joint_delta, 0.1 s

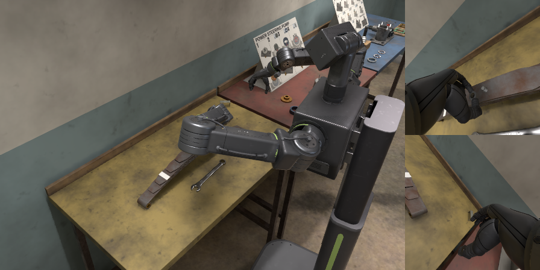R joints 120 91 -120 131 66 -61 41, 433 -326 163, 0 0 -100, 99 10 0, 58, tips 12 4 105, 18 75 105, 4 74 105, -10 75 102, -23 76 91. L joints 110 39 -120 125 54 -73 107, 482 128 121, 0 0 -100, -98 -19 0, 7, tips 15 -25 90, 15 -51 92, 5 -38 54, -8 -35 48, -18 -35 44. Torso joints 741. Base. Camera -122 1065 1038, 42 -67 -61, -85 -53 1

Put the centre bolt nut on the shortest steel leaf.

R500500500500499500500501t500500500i500500500r500500500l500500500 L508453488464516518515493t500496499i501504499m500500500r500501501l500500500 B500500500
